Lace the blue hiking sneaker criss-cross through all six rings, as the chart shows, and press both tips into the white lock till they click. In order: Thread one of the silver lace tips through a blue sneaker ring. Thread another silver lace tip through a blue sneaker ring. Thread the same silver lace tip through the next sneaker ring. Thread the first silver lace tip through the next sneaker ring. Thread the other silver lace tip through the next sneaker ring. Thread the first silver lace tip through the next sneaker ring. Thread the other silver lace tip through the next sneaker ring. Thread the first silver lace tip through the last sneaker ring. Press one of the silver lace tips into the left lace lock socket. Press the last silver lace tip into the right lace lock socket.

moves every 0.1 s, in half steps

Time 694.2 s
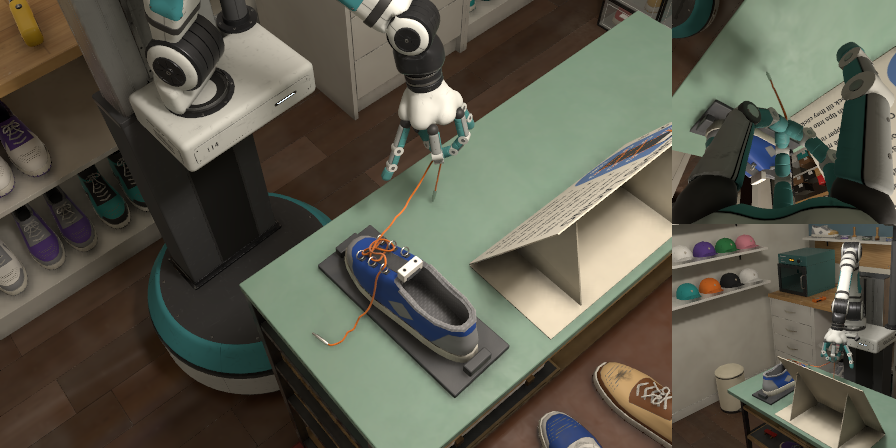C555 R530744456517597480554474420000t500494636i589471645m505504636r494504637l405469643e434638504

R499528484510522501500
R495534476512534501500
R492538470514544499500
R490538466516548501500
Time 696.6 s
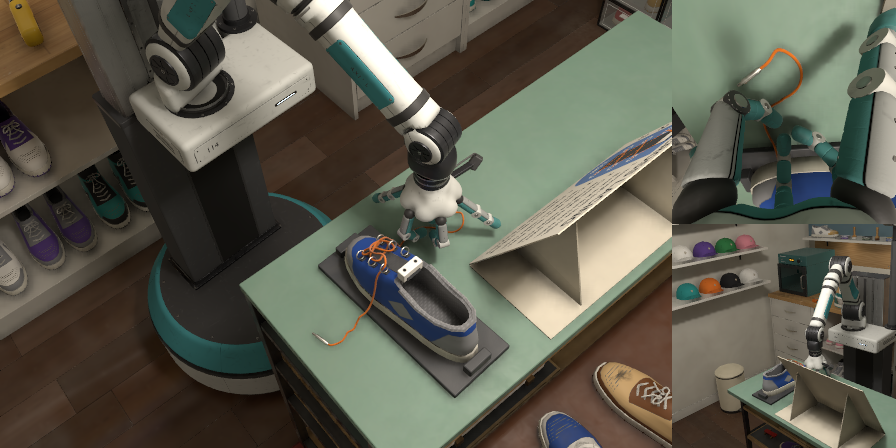C555 R524773438500600500468500405018t500483632i611464631m510514632r490514633l390464632e455651484

Ri502499497
Rl496499497
hold
Ri502500498l498500498
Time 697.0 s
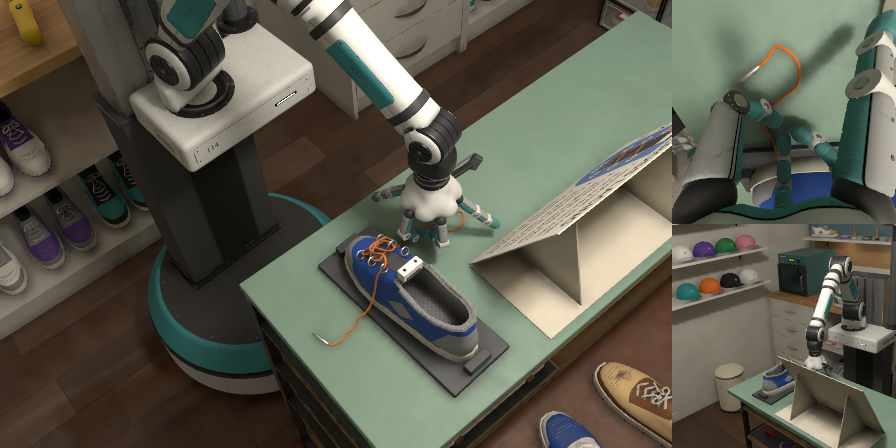C555 R524773438500600500468500405018t500483632i610464632m510514632r490514633l388464630e455651484

R496496502i502499498l499500499
R493486514498506498500i502499498
R491478528498516496500
R492472544496538494500i504499496
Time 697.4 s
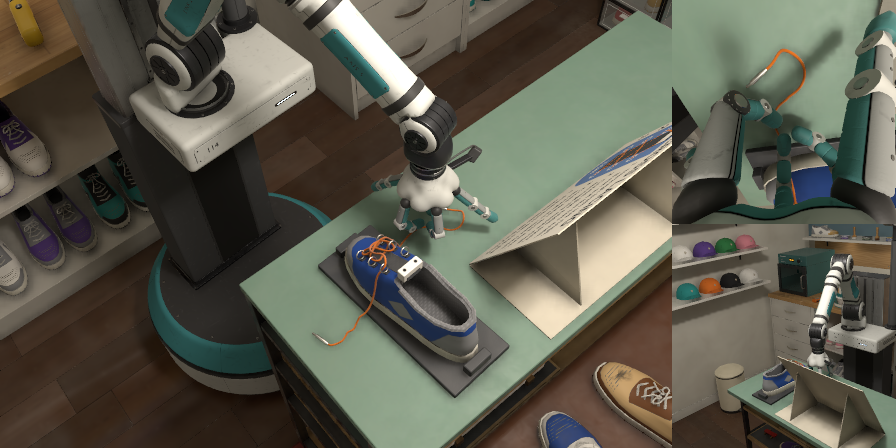C555 R523770442502600498459499409018t500483632i609464633m510514632r490514633l387464629e453648487

R495474556496560492500
R499482556498572492500
R503492550498578492500
R504498546499582490500
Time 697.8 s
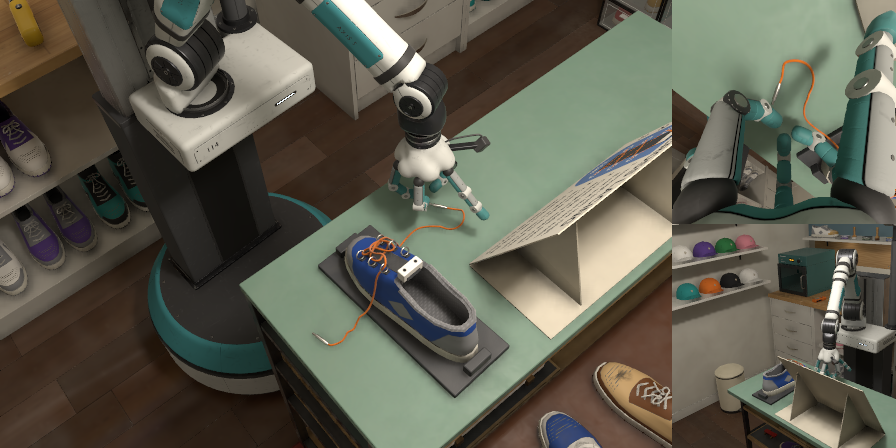C555 R524767452505600494421500439018t500483632i609465632m510514632r490514633l387464629e448644494

R504498546499582488500
R502496544501574490500
R502496536502558492500
R501498522500540494500
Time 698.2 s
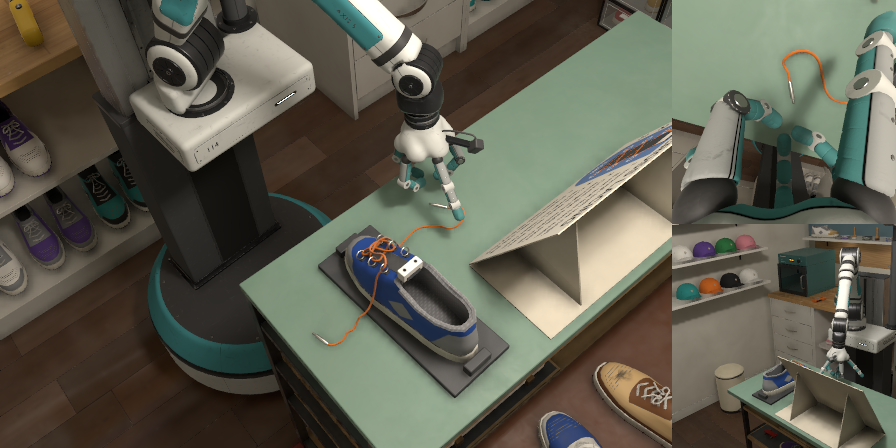C555 R525767462508599490401507489018t500483632i609465632m510514632r490514633l387464629e445642499

R499498510500518496500
hold
hold
hold
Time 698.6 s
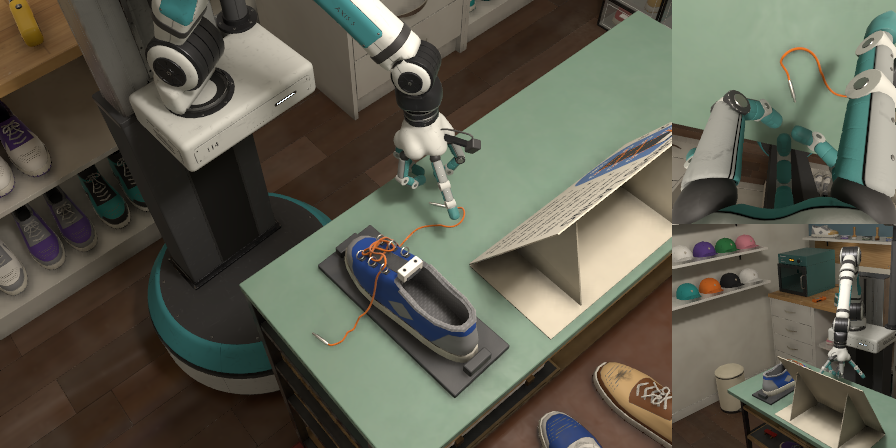C555 R525767463509599489400509497018t500483632i609465632m510514632r490514633l387464629e445642499

hold
hold
hold
hold
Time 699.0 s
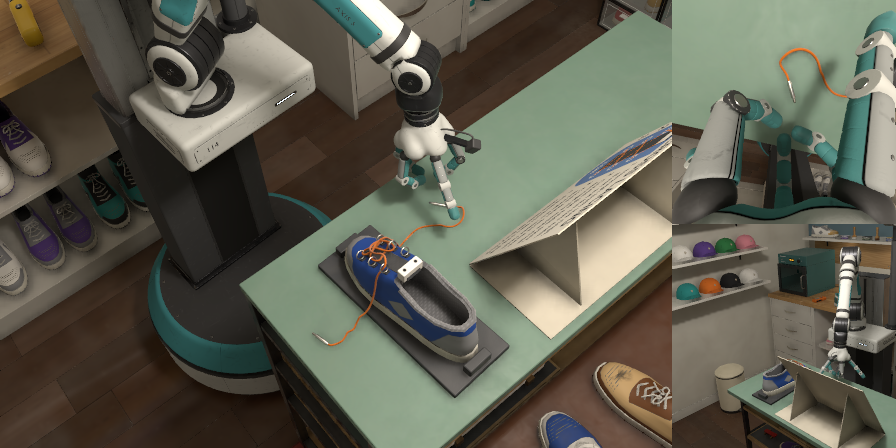C555 R525767463509599489400509497018t500483632i609465632m510514632r490514633l387464629e445642499

hold
hold
hold
hold
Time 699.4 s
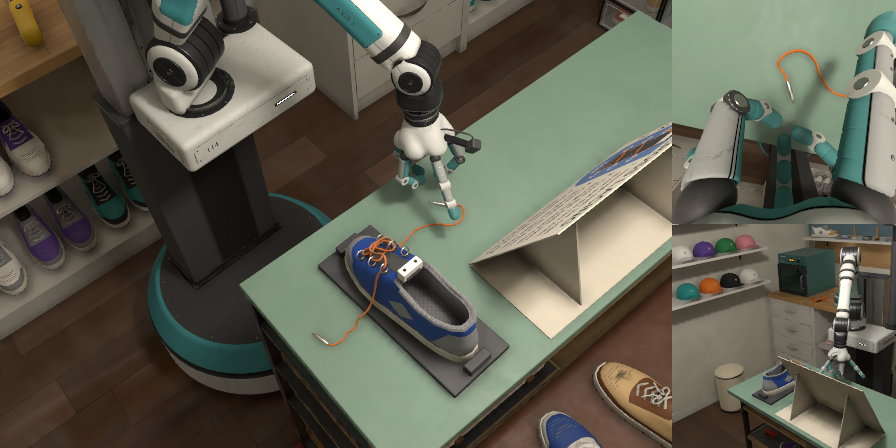C555 R525767463509599489400509497018t500483632i609465632m510514632r490514633l387464629e445642499

hold
hold
hold
hold
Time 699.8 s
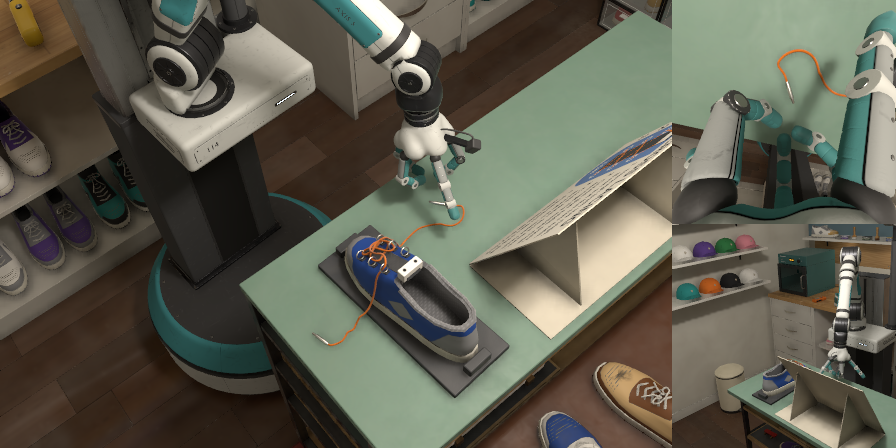C555 R525767463509599489400509497018t500483632i609465632m510514632r490514633l387464629e445642499

hold
hold
hold
hold
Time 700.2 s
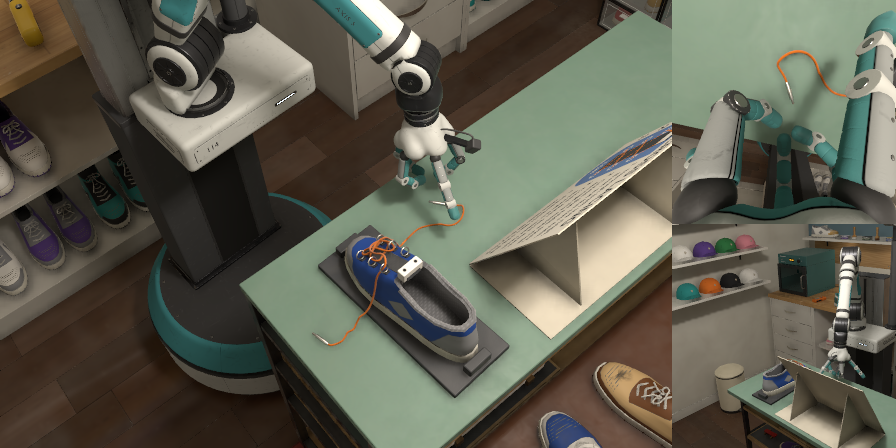C555 R525767463509599489400509497018t500483632i609465632m510514632r490514633l387464629e445642499

hold
hold
hold
hold
